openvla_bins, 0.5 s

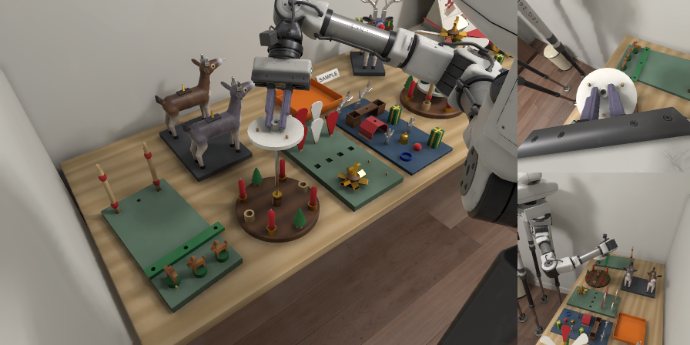R 33 -98 738, -13 99 -5, -97 -12 19, 16. Base. Camera 679, -4 -74 -67

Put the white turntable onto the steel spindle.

131 152 149 128 128 128 0 128 128 128
